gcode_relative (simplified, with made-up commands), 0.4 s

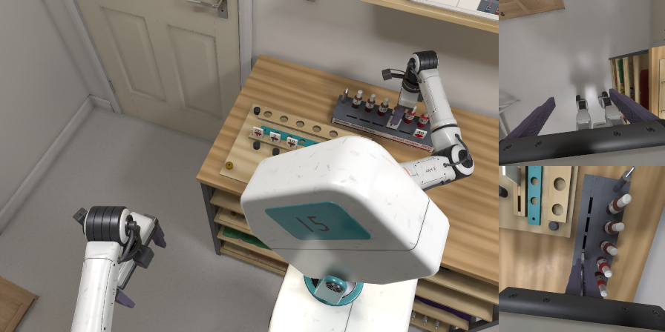R -9 -715 85, 0 0 -100, 2 -100 0, 5. L 432 86 307, 0 0 -100, 0 -100 0, 128. Base. Camera 128 234 1172, 19 -47 -86, -93 -38 0

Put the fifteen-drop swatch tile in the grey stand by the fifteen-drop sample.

T1 G91 G1 X-0.4 Y-0.6 Z-3.0 A0.0 B0.0 C0.0 S0.0
